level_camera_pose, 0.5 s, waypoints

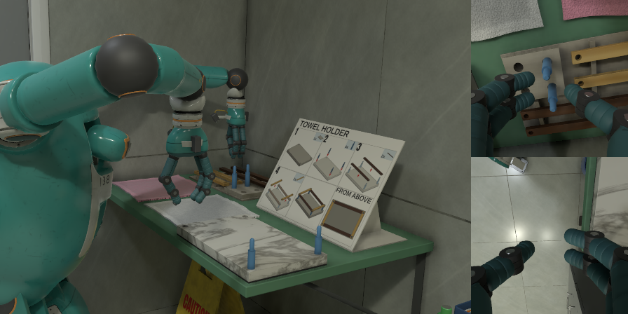R -92 330 1158, 0 100 0, 84 -1 54, 29, tips 0 -24 145, 12 23 146, -12 23 146. L 7 369 1823, -1 100 0, -34 0 94, 29, tips 0 24 145, 12 -23 146, -12 -23 146. Base. Camera 507, 1 21 98, 100 -3 0
R477582539500600500584499554029t500500500i500500500m500500500 L502592706499600500466500594029t500500500i500500500m500500500 B500500500

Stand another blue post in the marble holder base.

R477582539500600500584499554030 L502595706499600500466500594030
